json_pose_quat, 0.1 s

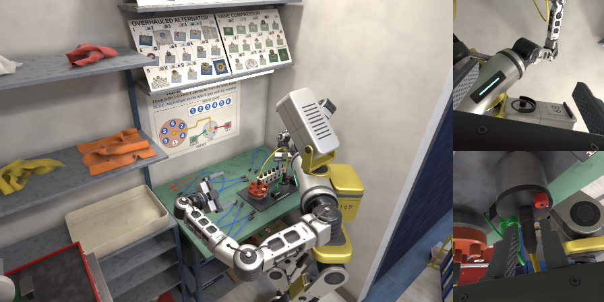R 85 -397 108, -2 63 -77, -100 -1 1, 27. L 388 37 345, -69 -71 -13, 41 -53 74, 110. Base. Camera 342 911 1043, 4 -86 -52, -100 -5 -1
{"right": {"position": [0.085, -0.397, 0.108], "rotation": [0.234, -0.670, 0.662, 0.243], "gripper": 0.027}, "left": {"position": [0.388, 0.037, 0.345], "rotation": [0.485, 0.750, -0.016, -0.448], "gripper": 0.110}, "base": [0.000, 0.000, 0.000]}

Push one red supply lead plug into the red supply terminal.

{"right": {"position": [0.086, -0.415, 0.135], "rotation": [0.234, -0.670, 0.662, 0.242]}, "left": {"position": [0.388, 0.037, 0.344]}}
